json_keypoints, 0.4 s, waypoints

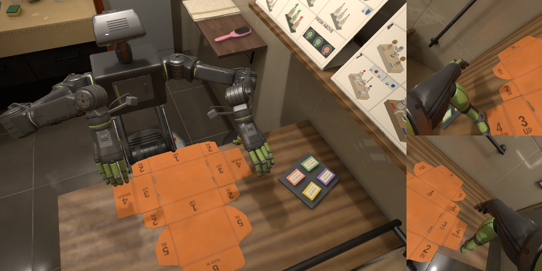R 509 -108 1038, 0 0 -100, 100 0 0, 96, tips 15 -12 123, 21 106 124, 4 106 125, -13 107 122, -28 104 102. L 601 293 983, 22 0 -98, -97 -6 -22, 96, tips 15 37 106, 21 -130 107, 4 -130 108, -13 -131 104, -31 -125 83. Base. Camera 963 -26 1734, -55 23 -81, 35 93 3
{"right": {"points": [509.0, -108.0, 1157.5, 450.7, -108.1, 1037.7, 566.7, -108.2, 1037.4], "thumb": [14.9, -12.0, 123.1], "index": [21.1, 105.6, 124.2], "middle": [3.9, 106.3, 125.3], "ring": [-12.5, 106.7, 121.6], "little": [-28.1, 104.3, 102.2]}, "left": {"points": [573.9, 293.2, 1099.9, 544.1, 288.9, 970.0, 657.0, 296.4, 995.7], "thumb": [15.0, 36.5, 105.9], "index": [21.1, -129.8, 106.8], "middle": [3.8, -130.3, 108.0], "ring": [-12.7, -130.6, 104.3], "little": [-30.8, -125.0, 83.2]}, "base": [0.0, 0.0, 0.000]}

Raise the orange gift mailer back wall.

{"left": {"points": [608.0, 290.1, 1068.4, 610.4, 289.0, 935.2, 713.7, 295.7, 987.4], "thumb": [15.1, 36.7, 105.8], "index": [21.0, -129.9, 106.8], "middle": [3.9, -130.8, 108.2], "ring": [-12.6, -130.4, 104.6], "little": [-30.7, -125.7, 83.6]}, "base": [0.1, 0.2, 0.000]}
